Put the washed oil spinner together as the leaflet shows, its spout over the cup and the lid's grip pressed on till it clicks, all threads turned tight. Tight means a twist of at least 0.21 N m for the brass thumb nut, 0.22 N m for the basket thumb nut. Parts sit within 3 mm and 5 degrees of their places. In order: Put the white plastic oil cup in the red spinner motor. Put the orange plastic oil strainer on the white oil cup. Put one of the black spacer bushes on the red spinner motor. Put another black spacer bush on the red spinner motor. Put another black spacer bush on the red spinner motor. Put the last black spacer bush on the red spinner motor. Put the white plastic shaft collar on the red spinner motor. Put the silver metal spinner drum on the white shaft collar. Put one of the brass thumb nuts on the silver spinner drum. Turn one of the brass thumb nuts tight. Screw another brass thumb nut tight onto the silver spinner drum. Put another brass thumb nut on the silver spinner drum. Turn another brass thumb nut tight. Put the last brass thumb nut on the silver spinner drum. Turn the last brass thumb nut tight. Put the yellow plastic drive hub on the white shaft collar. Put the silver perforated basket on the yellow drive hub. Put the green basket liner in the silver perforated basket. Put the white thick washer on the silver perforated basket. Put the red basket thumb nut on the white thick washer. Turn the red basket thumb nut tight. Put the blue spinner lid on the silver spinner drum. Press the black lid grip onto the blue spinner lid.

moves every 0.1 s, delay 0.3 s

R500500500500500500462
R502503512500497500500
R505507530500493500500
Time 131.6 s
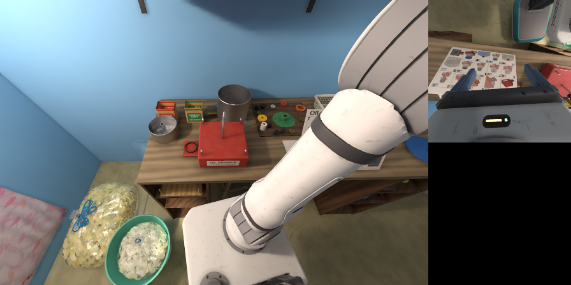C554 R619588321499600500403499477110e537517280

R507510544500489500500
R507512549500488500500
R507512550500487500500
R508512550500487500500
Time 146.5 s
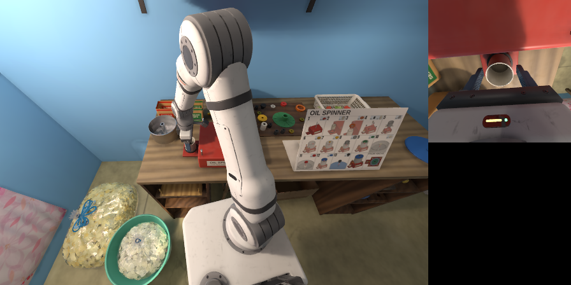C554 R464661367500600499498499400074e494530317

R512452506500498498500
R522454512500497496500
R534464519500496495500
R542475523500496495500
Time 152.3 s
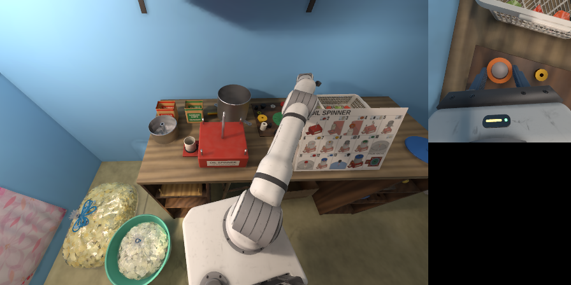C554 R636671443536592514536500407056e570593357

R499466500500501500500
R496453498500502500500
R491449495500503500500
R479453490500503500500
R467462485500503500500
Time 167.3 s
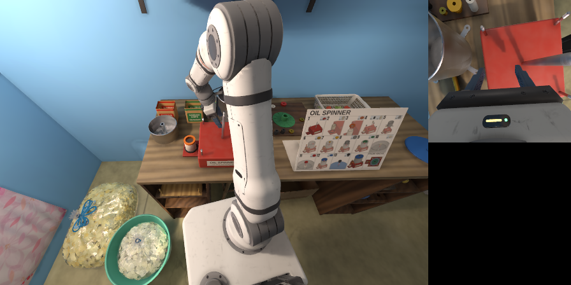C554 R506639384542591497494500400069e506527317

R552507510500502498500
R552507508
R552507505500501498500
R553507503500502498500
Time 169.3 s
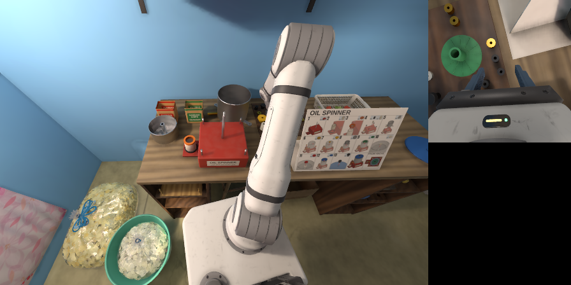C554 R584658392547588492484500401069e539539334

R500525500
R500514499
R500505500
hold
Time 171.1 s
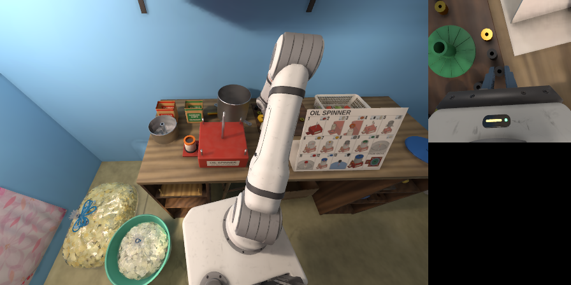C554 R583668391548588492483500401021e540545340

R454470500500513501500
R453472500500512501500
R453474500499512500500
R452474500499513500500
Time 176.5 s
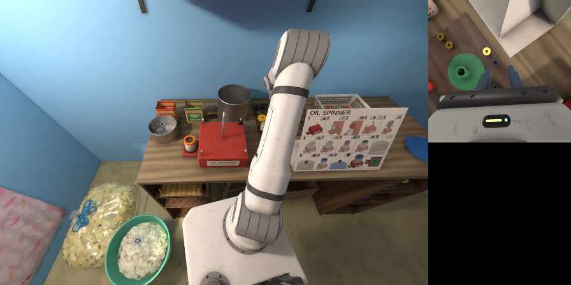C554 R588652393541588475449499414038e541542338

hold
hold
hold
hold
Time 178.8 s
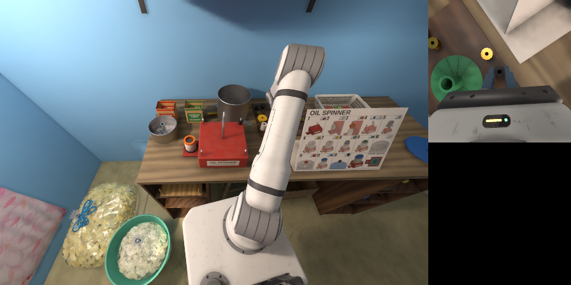C554 R594670393542588477451500413021e547552345

R498451499
R491449500500499500500
R481452500499498500500
R469460499
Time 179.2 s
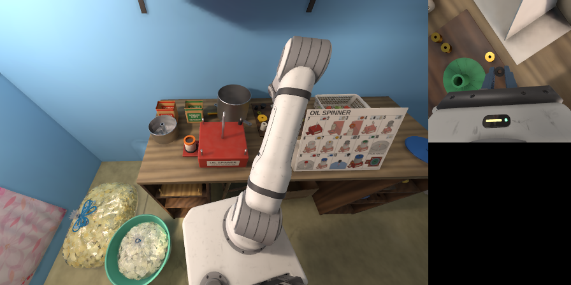C554 R594658393542588477452500412021e546547341

R457473499500499500500
R450484499500498500500
R447491498
R447494498500499500500
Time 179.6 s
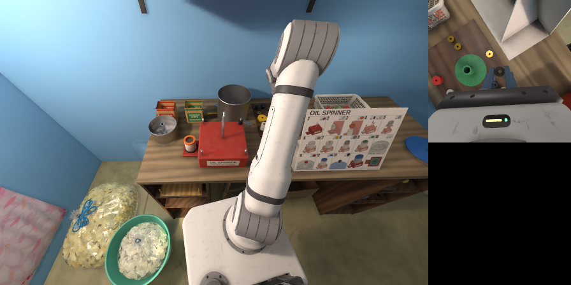C554 R584639393543588478454500411021e539537332

R446496499500499501500
R446495499500498501500
R446495499
R446496498500498500500
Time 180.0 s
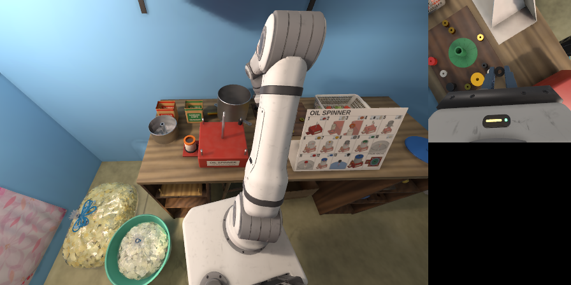C554 R561635393544587479456500410021e528532328

R446496499
R446495499500498501500
R447495499
R447495498499499501500
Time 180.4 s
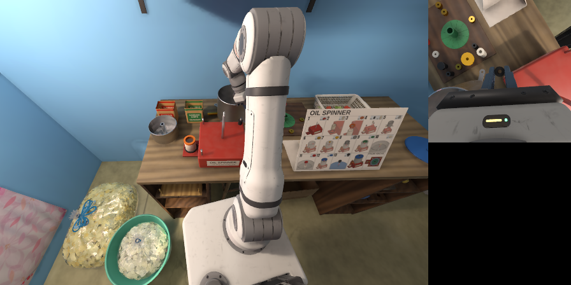C554 R537633392544587480459500409021e518531326

R446495499499498500500
R446495499500498500500
R446495498
R447496498500499501500
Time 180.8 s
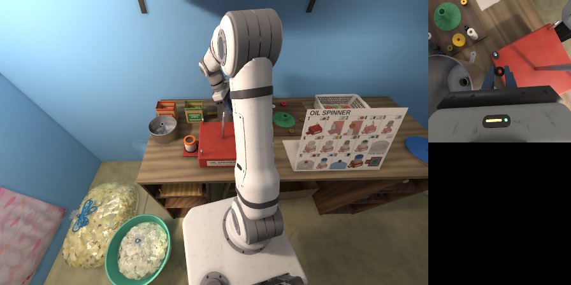C554 R514631392544588481461499408021e509531326

R446499499500498501500
R453504499
R465512499500499500500
R479513500
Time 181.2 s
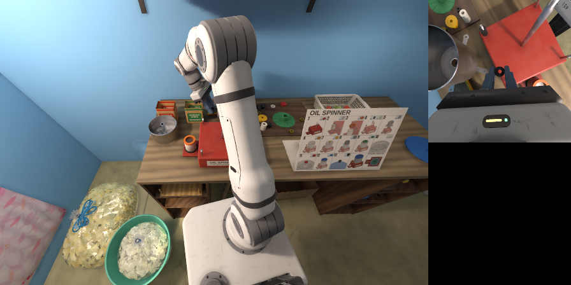C554 R490629392545588482463500407021e499534326

R491507500
hold
hold
R501500500
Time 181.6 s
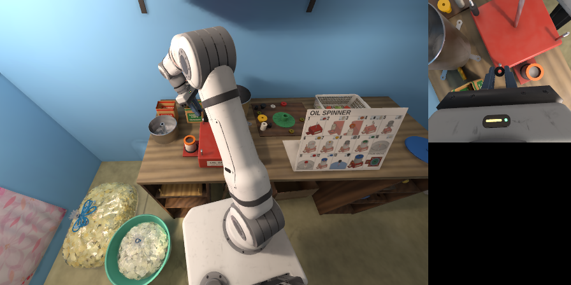C554 R477633392545587483465500406021e490539329

hold
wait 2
R505502498
R511503496
R512503496500500501500
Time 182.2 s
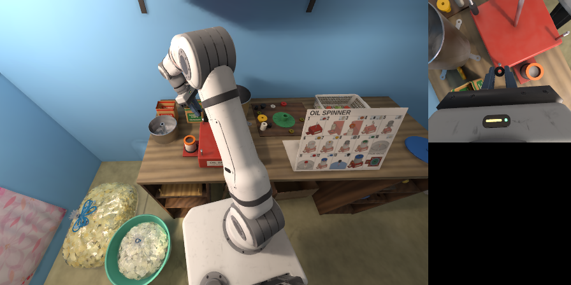C554 R477633392545588483465500406021e490539329

R509503497
R505505498
R502508500
R500509500
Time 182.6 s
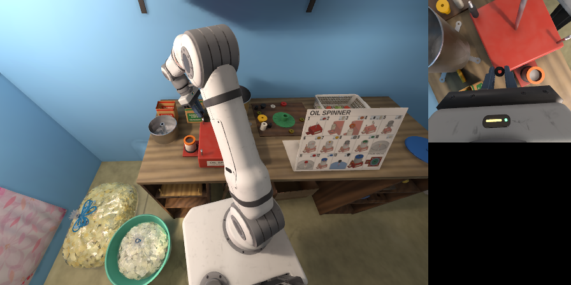C554 R480634391545588483465499406021e492538328

R500510500
R500515500
R500519500
R499522500
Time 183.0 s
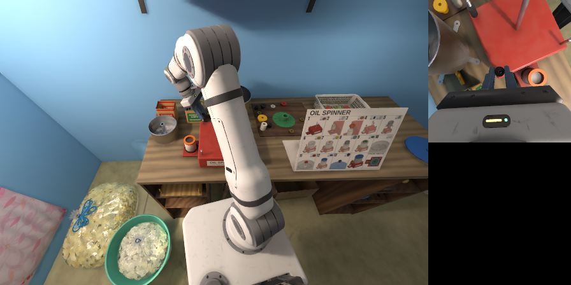C554 R482637390544588482465499406021e492538329

R499529500
R500516501
hold
hold
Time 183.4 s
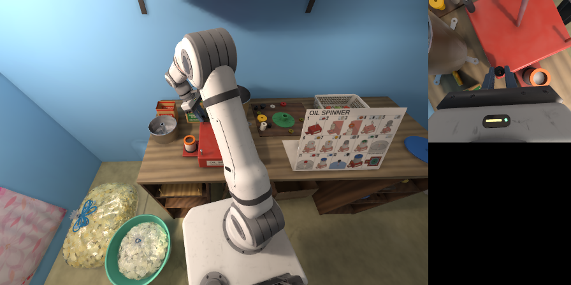C554 R481644391544588482465499406021e490541332

R500500500
R500500500500499500512
hold
R500500500500500500500
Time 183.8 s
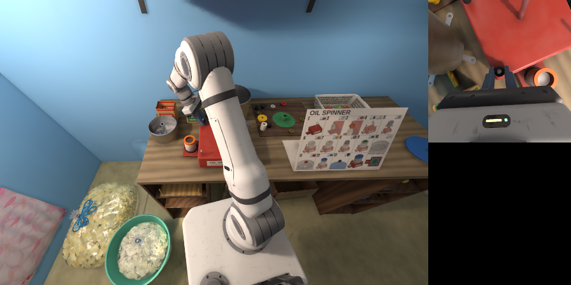C554 R482648390544588483465499406020e490542333

hold
hold
hold
R500496500
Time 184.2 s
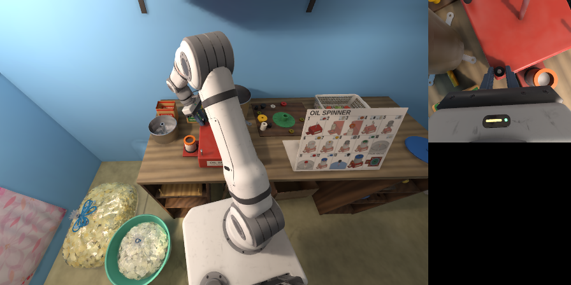C554 R482648390545588483465499406030e490542333

R500479500
R502463500500501500500
R512465500500508500500
R523478502500515500500
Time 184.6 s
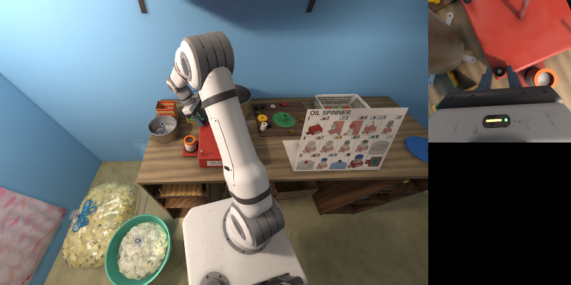C554 R482648390545588483465499406032e490542333

R531490504500519500500
R533497504500519500500
R534501503500519500500
R534503504500519500500
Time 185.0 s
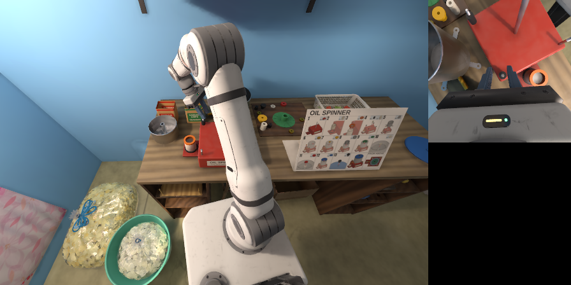C554 R487635391542588478455499411032e495537330

R535503504500519500500
R534503504500519500500
R534503504500519499500
R533503505500519499500
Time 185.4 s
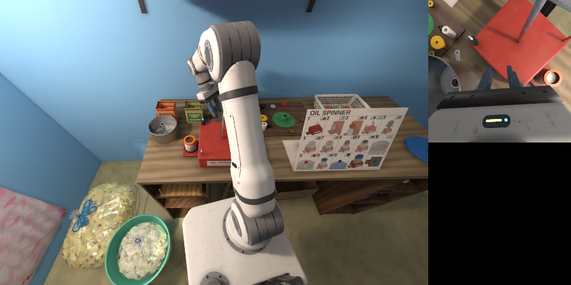C554 R501634392534588467431499427032e504538333

R533503505500519500500
R534503504500518500500
R534502505500518500500
R533503505500519500500
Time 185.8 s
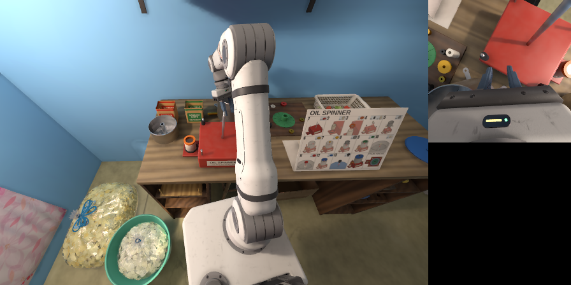C554 R516636394524588459413500450032e513539337

R533504505500519500500
R533503505500519500500
R533502505500519499500
R533503506500518499500
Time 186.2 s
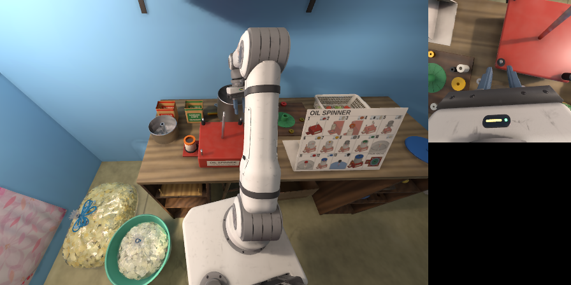C554 R530637396511588453403499476032e522542341

R533503506500518500500
R533503506500519500500
R533503506500519500500
R533504506500519500500
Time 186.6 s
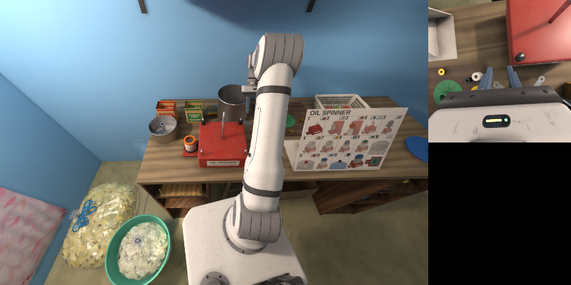C554 R544638398498588452400500504032e533546344

R533505506500519500500
R533507506500518499500
R530511506501518499500
R527517506501519500500
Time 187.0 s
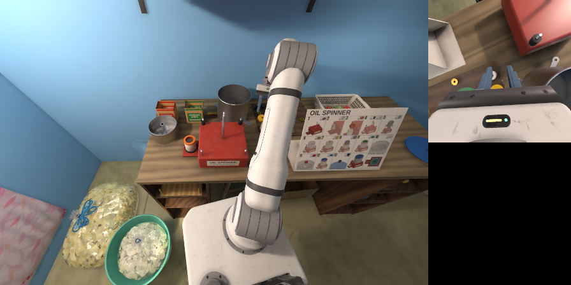C554 R559640401484588454406500533032e543551346

R521524505500519500500
R515529504500518500500
R508529503500515500500
R503524502500511500500
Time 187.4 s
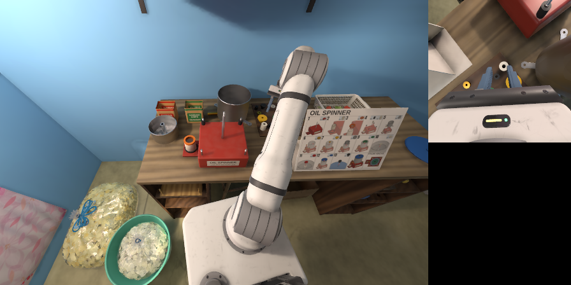C554 R572645403472588461418500558032e554557347

R501514501
hold
hold
hold
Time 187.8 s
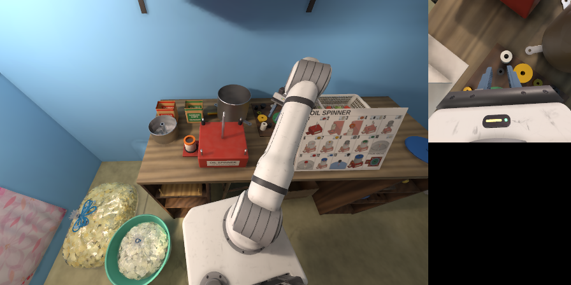C554 R576657405464587468434500575032e560564349

hold
R500514500
R500527499501501500500
R500530500
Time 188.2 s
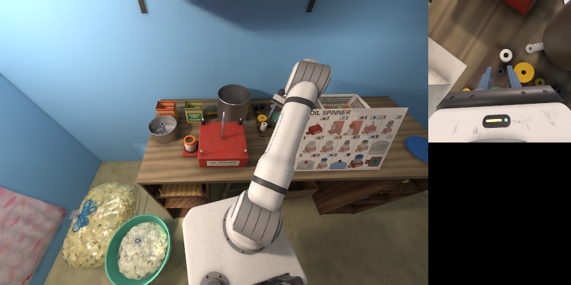C554 R576658405464588468434500575032e560564349

R500524500500500500500
R500514500
hold
hold
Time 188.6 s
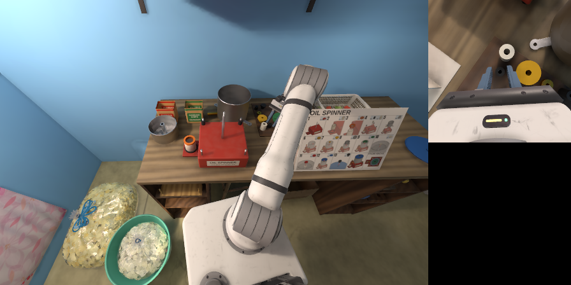C554 R576668405463588469435500576032e561568351

hold
R500500500500500500483
hold
hold
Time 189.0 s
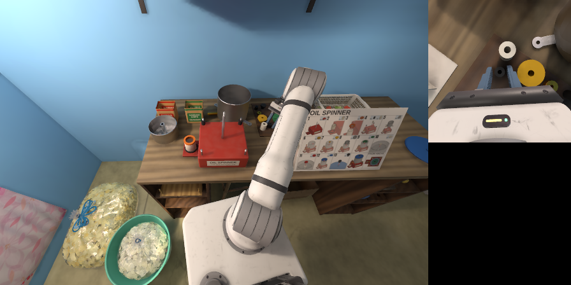C554 R576670405464588469435500576032e562570352

hold
R500497500
R500484500500499500500
R499469498500496500500
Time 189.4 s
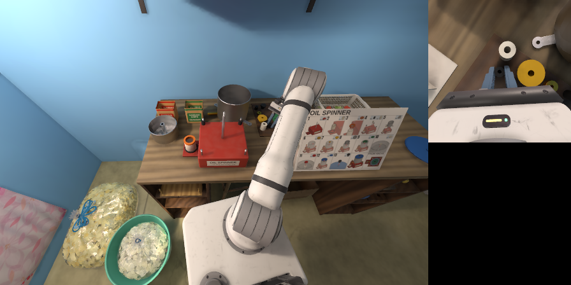C554 R576670404464588469435500576021e562570352

R494458492500491500500
R489456485500488500500
R481461476500486500500
R475470468499486500500
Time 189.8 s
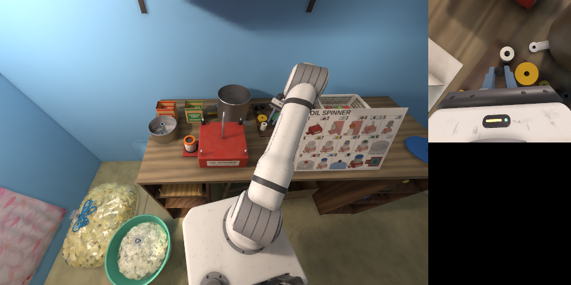C554 R576662404465588467431500573020e560566351

R471479464499486500500
R469485462499485500500
R468488461499485501500
R468489461500486501500
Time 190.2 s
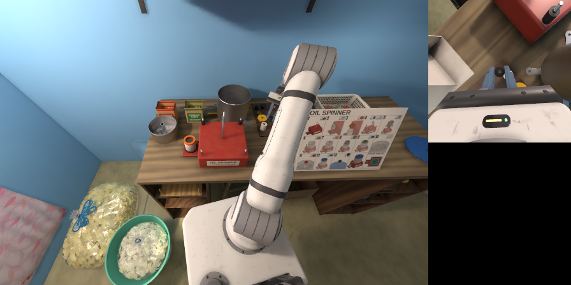C554 R567646393473588461418500557020e552551343

R468490461500486500500
R468489461499485500500
R468489461499485500500
R469489461500486501500
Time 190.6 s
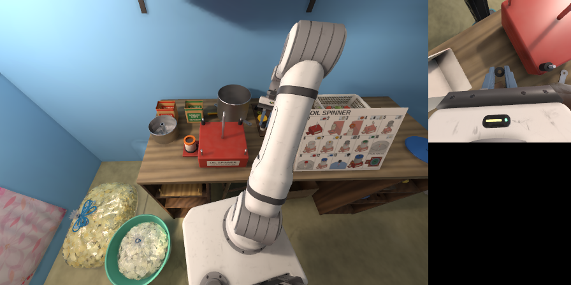C554 R553641376481588456408499538020e541537331

R468489461500486501500
R469489463499487500500
R474491469499488500500
R480493476500491501500
